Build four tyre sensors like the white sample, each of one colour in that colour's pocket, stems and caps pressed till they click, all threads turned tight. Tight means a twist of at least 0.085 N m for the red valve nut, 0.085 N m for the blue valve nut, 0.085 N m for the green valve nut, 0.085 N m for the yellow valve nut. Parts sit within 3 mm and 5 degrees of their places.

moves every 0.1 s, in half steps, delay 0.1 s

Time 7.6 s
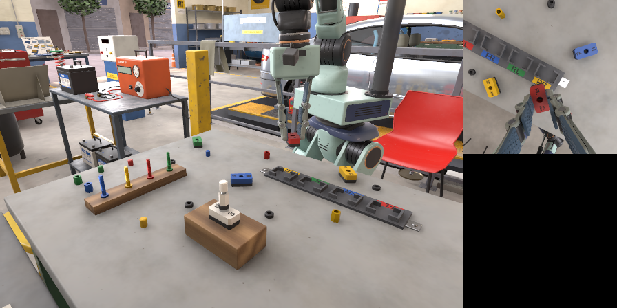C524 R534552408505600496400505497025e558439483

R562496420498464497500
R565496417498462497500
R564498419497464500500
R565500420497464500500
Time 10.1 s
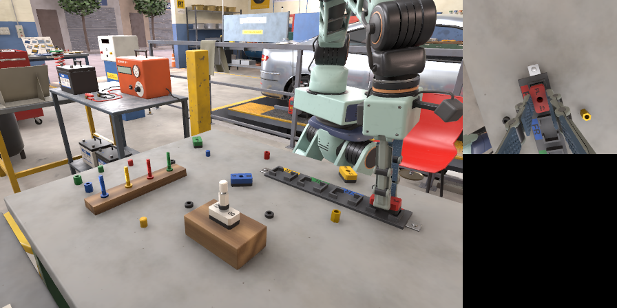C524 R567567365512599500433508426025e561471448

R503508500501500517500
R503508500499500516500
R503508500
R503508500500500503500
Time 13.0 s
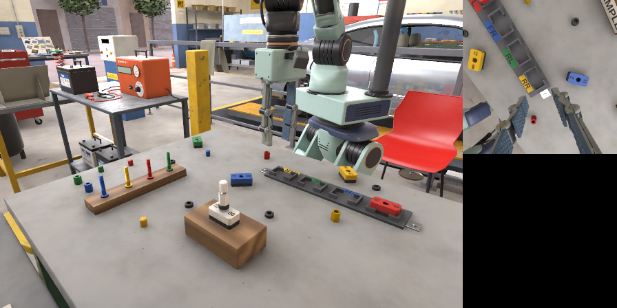C524 R521553409500600500414500448046e552444480

R420500573500512500500
R419500575502514499500
R421498575503514500500
R419498575501512502500
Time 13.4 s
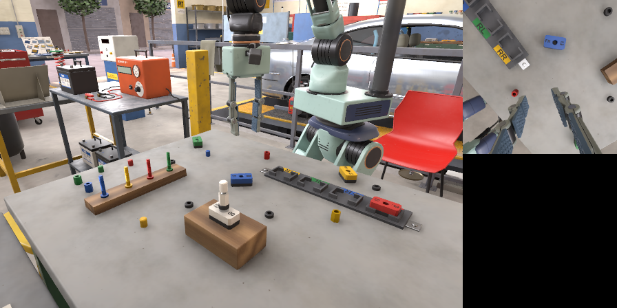C524 R506553423500600500410500456046e548441488

R419500575500512500500
R420502573500514500500
R422510572501514502500
R422518572501512502500
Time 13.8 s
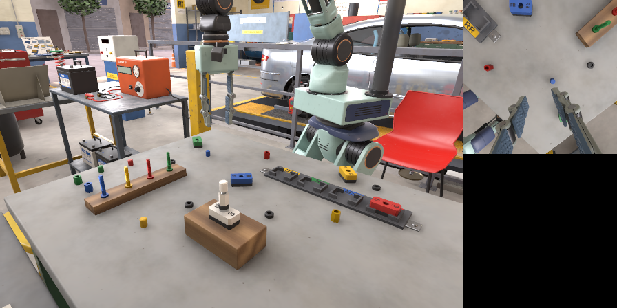C524 R486553441500600500406500466046e543442494

R429530565500512500500
R444546552500514500500
R467554533501512502500
R485554514e482520486
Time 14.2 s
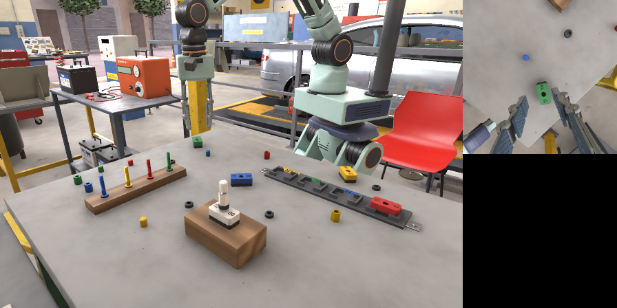C524 R472561454501600500403501476046e535446497

R495548504501502502500
R500536500
R500522500
hold
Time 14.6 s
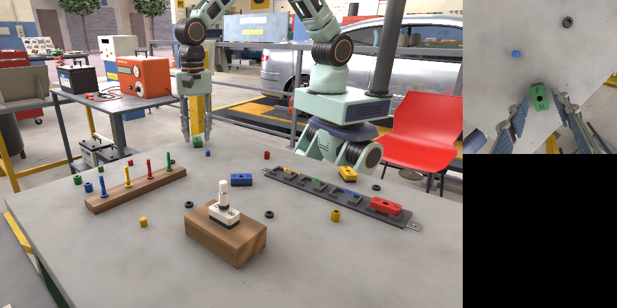C524 R471570455500600501403500477046e531450495

hold
hold
R500500500500502500460
R500500500500502500460
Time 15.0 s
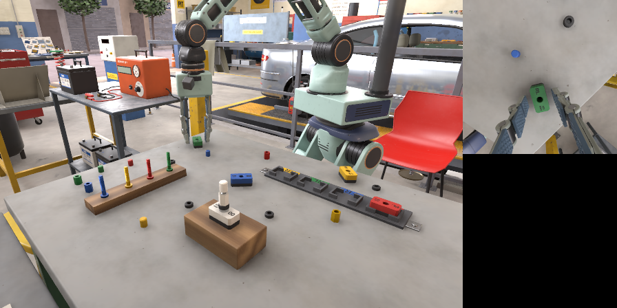C524 R471571455500600501403500477046e530450495

R500500500500500500460
R500500500500498500461
hold
hold
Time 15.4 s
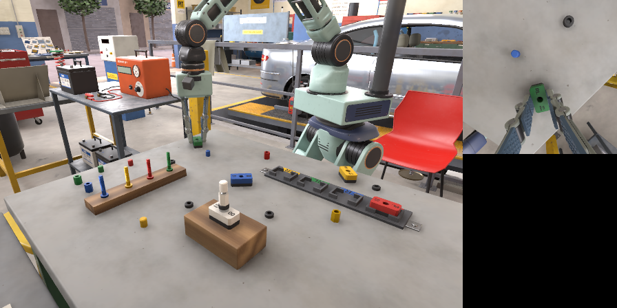C524 R471571455500600501403500477026e530450495

hold
hold
R500490500
R502472499
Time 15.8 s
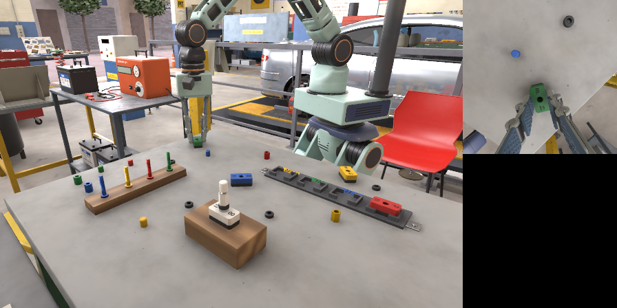C524 R471571455500600501403500477025e530450495

R510454490500498500500
R526442478499492498500
R542444460498486497500
R560456444499484496500
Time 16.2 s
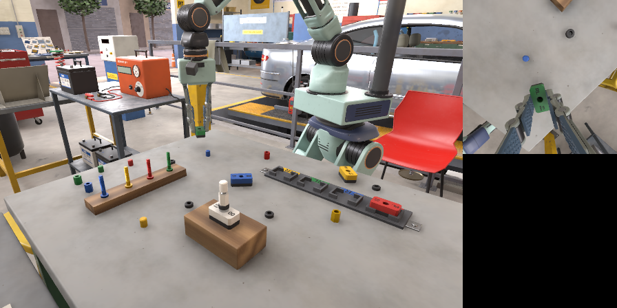C524 R474562453500600500403500475025e535446496

R572470433500482497500
R577480426499482496500
R578486428499484496500
R575490427498484497500
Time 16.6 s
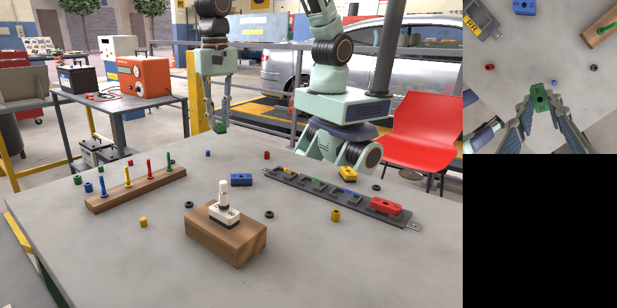C524 R491554437503600500408502461025e542443493

R577494426498482497500
R578494428499482496500
R577494429499484496500
R577494426499484496500
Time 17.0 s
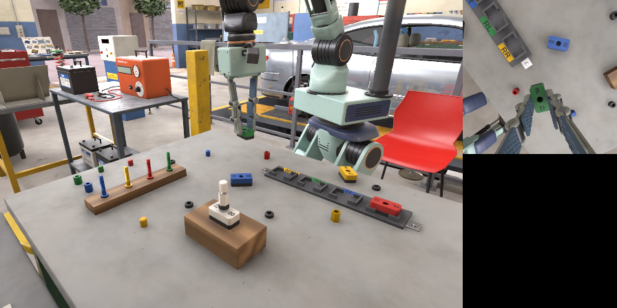C524 R508553421505600499414504449025e546443488

R575496427499484496500
R577498426498484497500
R577502429498484497500
R575508430499482496500
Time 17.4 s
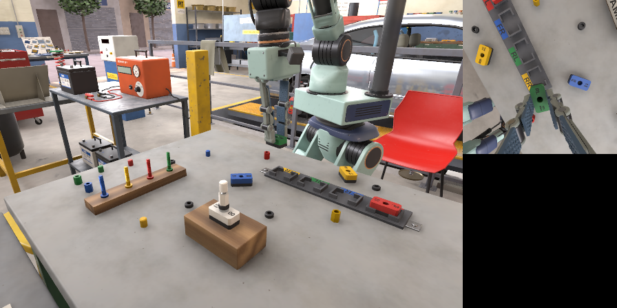C524 R525552405508600500421506439025e549445480

R567518436499482496500
R557530446499484496500
R541540461498486497500
R525546476498488497500
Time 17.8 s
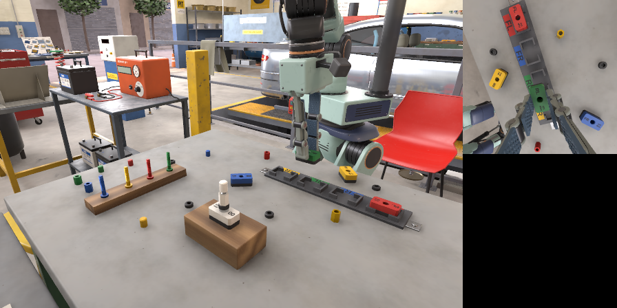C524 R537556393510599501429508430025e550451470

R510542490
R503532498
R501520502
R500508500
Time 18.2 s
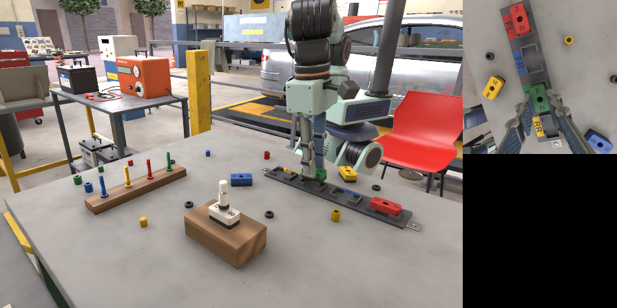C524 R541565390512599501433509427025e549456466

hold
hold
R500502500500498500500
R500504500
R498506501
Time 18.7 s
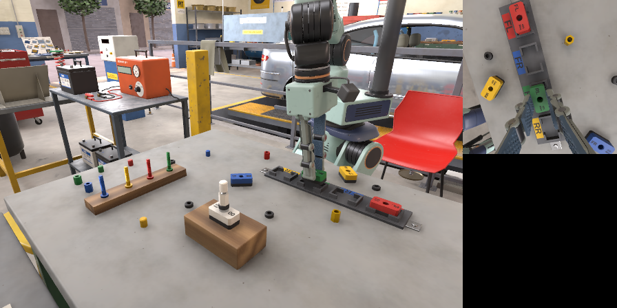C524 R541566390512599501433508426025e549456466

R498506501
R496504501
R494504499
R497504500499500506500
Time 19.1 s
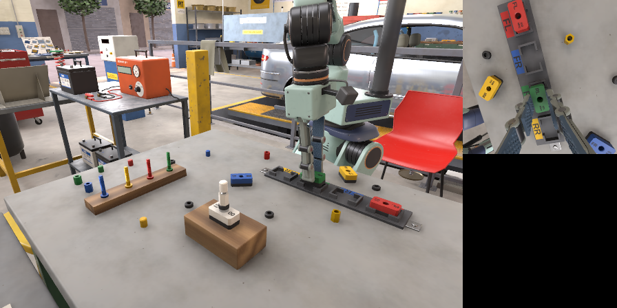C524 R540567390512599501433508426025e548457465

R503504500500500513500
R503504500499500518500
R504506499499500516500
R503508500499500508500
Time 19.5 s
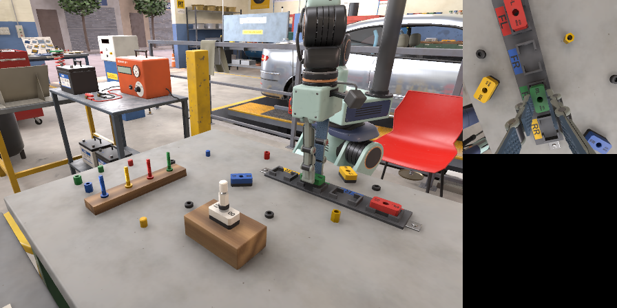C524 R541568390502600500433501426025e552455465

R503510500
hold
hold
hold
R500502500500500500521
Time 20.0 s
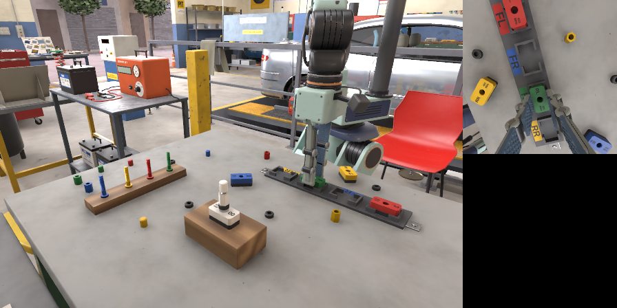C524 R541569390500600500433500426025e554454464

hold
hold
hold
hold
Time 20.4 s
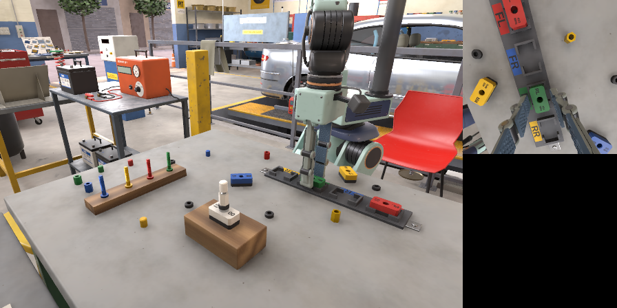C524 R541570390500600500433500426040e554455464

hold
R500490500
R500472500
R484456502500490500500
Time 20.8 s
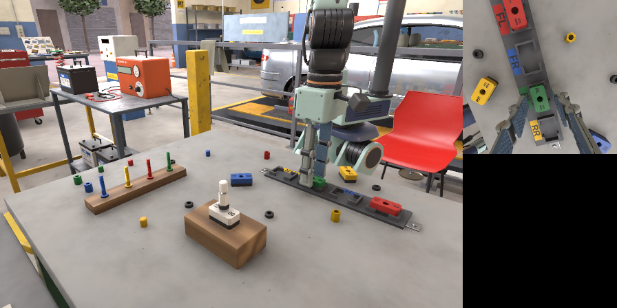C524 R541569390500600500433500426046e554454464

R456452506500474500500
R427460510500460500500
R407474513500452500500
R397488513500450500500
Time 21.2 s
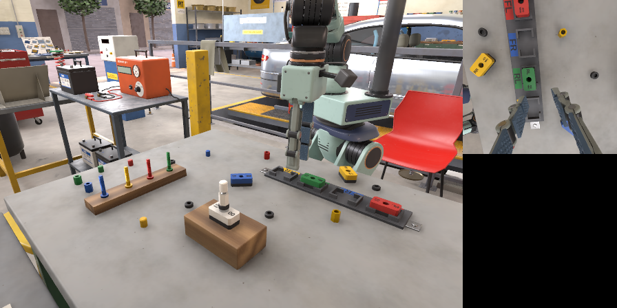C524 R532560391499600500447499415046e550452469

R394498513500450500500
R404512513500450500500e454532502
R420526511501450502500
R445538507500458503500
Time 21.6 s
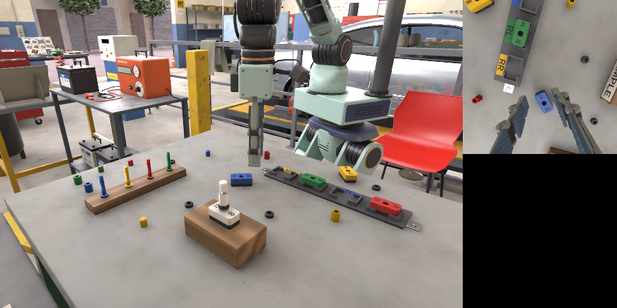C524 R508560394500600500487500401046e539458471

R472546503498474501500
R494544502500488500500
R500536500
R502522499
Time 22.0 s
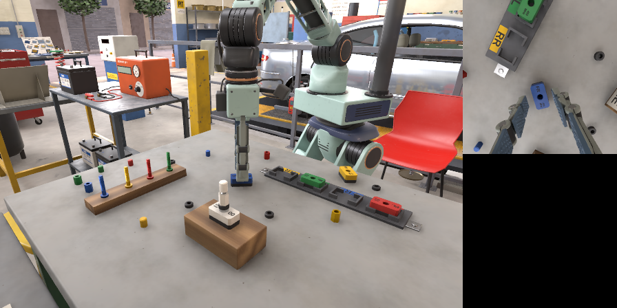C524 R503569395500600501505501400046e533464470

R500508500498500501500
hold
hold
hold
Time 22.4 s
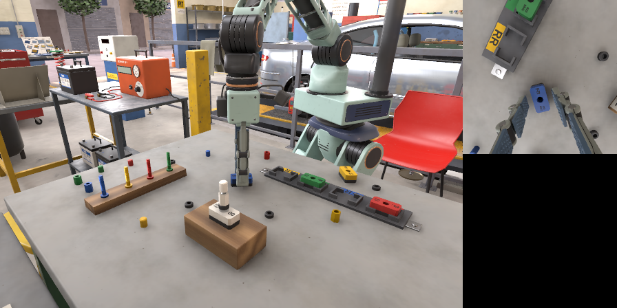C524 R503571395500600500505500400046e533465469

R500500500500500500460
R500500500500500500460
R500500500500500500460
R500500500500500500462
hold
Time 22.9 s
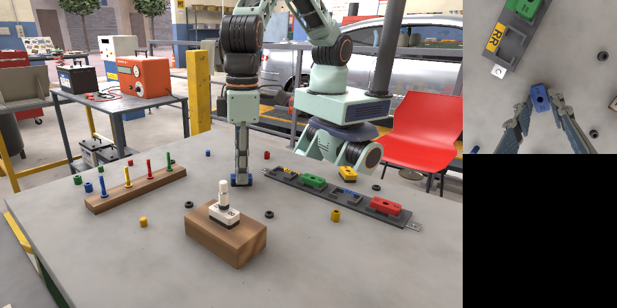C524 R503571395500600500505500400025e533465470

hold
hold
hold
R502490499
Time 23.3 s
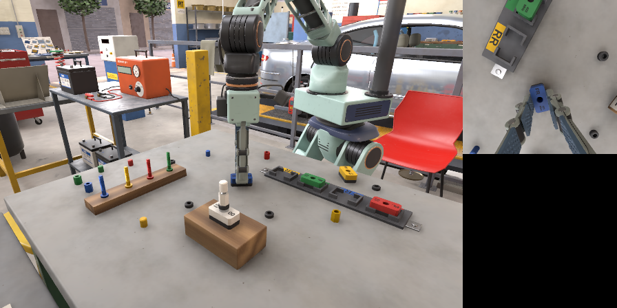C524 R503571395500600500505500400025e533465470

R502472499
R516454495500508500500
R542446486503522498500
R569450475505532496500
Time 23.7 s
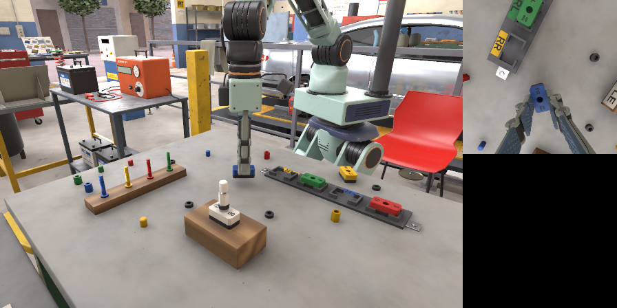C524 R505564394500600500500500400025e535463470

R587462469505536496500
R596476467504538495500
R602482465502538493500
R602490465502538493500
